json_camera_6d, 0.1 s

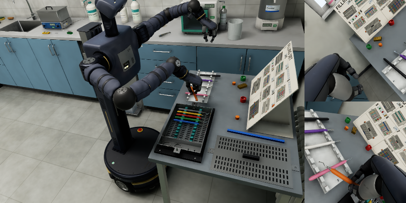R 222 -50 1231, 11 78 61, 99 -16 3, 0, tips 15 37 124, 16 58 126, 6 45 66, -10 42 58, -22 41 53. L 352 -380 1425, 13 77 62, -85 -23 47, 6, tips 15 -32 124, 15 -62 125, 7 -43 74, -10 -41 66, -22 -39 59. Base. Camera 1707, -13 -78 -61
{"right": {"position": [0.222, -0.050, 1.231], "rotation": [-0.120, -0.603, 0.789, 0.986, -0.162, 0.025], "gripper": 0.000, "thumb": [0.015, 0.037, 0.124], "index": [0.016, 0.058, 0.126], "middle": [0.006, 0.045, 0.066], "ring": [-0.010, 0.042, 0.058], "little": [-0.022, 0.041, 0.053]}, "left": {"position": [0.352, -0.380, 1.425], "rotation": [-0.507, 0.587, -0.631, -0.853, -0.235, 0.467], "gripper": 0.006, "thumb": [0.015, -0.032, 0.124], "index": [0.015, -0.062, 0.125], "middle": [0.007, -0.043, 0.074], "ring": [-0.010, -0.041, 0.066], "little": [-0.022, -0.039, 0.059]}, "base": [0.000, 0.000, 0.000]}

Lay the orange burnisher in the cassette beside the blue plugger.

{"right": {"position": [0.217, -0.042, 1.221], "rotation": [0.037, -0.615, 0.787, 0.993, -0.067, -0.099], "gripper": 0.000, "thumb": [0.016, 0.045, 0.123], "index": [0.017, 0.050, 0.124], "middle": [0.006, 0.045, 0.066], "ring": [-0.011, 0.042, 0.058], "little": [-0.021, 0.041, 0.053]}, "left": {"position": [0.352, -0.380, 1.425], "rotation": [-0.507, 0.588, -0.631, -0.853, -0.234, 0.467], "gripper": 0.006, "thumb": [0.015, -0.031, 0.124], "index": [0.015, -0.062, 0.125], "middle": [0.006, -0.044, 0.073], "ring": [-0.010, -0.041, 0.066], "little": [-0.021, -0.039, 0.059]}, "base": [0.000, 0.000, 0.000]}
